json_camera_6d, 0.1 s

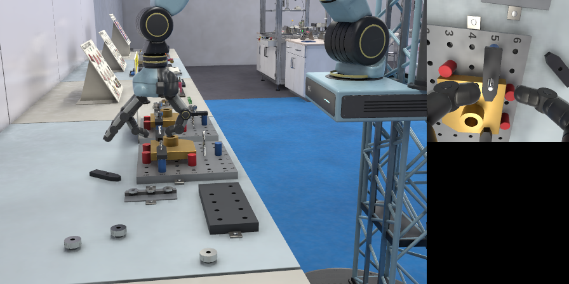R -144 -17 1264, 0 96 27, -98 5 -17, 39, tips 0 -33 157, 30 122 160, 0 30 160, -30 118 162. Base. Camera 427, -1 -96 -27
{"arm": {"position": [-0.144, -0.017, 1.264], "rotation": [0.178, 0.267, -0.947, -0.984, 0.046, -0.172], "gripper": 0.039, "thumb": [0.000, -0.033, 0.157], "index": [0.030, 0.122, 0.160], "middle": [0.000, 0.030, 0.160], "ring": [-0.030, 0.118, 0.162]}, "base": [0.000, 0.000, 0.000]}

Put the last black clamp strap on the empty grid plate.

{"arm": {"position": [-0.191, -0.024, 1.256], "rotation": [0.439, 0.238, -0.866, -0.898, 0.119, -0.423], "gripper": 0.039, "thumb": [0.000, -0.032, 0.158], "index": [0.030, 0.124, 0.158], "middle": [0.000, 0.030, 0.160], "ring": [-0.030, 0.124, 0.158]}, "base": [0.000, 0.000, 0.000]}
